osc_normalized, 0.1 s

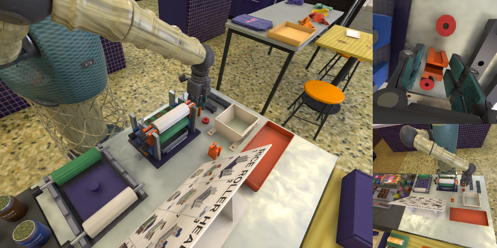R 667 130 899, 0 0 -100, 21 98 0, 44. Base. Camera 914 -418 1432, -32 60 -73, 86 51 5

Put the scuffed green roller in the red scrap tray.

[0.001, -0.001, 0.028, 0.000, 0.000, 0.000, 0.22, 0.000, 0.000, 0.000]
